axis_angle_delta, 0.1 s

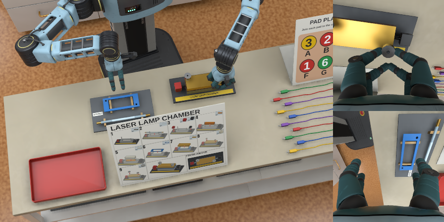R 348 -196 934, 1 0 -100, 98 -21 1, 112, tips 19 -66 131, 19 66 131, -19 66 131, -19 -66 131. L 523 177 890, 0 -1 -100, 9 100 -1, 20, tips 18 18 130, 19 -19 131, -19 -5 126, -19 5 126. Base. Camera 1239 -311 2625, -36 13 -92, 36 93 -1

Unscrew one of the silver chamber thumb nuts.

right position: 0.0 0.0 0.0; thumb: 0.0 0.0 0.0; index: 0.0 0.0 0.0; middle: 0.0 0.0 0.0; ring: 0.0 0.0 0.0
left position: -0.3 1.1 0.1; rotation: 0.01 0.01 1.00 31.3; gripper: 0.5; thumb: 0.0 -2.9 -1.5; index: 0.0 4.3 -2.8; middle: 0.0 2.6 -1.9; ring: 0.0 -2.6 -1.9
base: 0.0 0.0 0.0
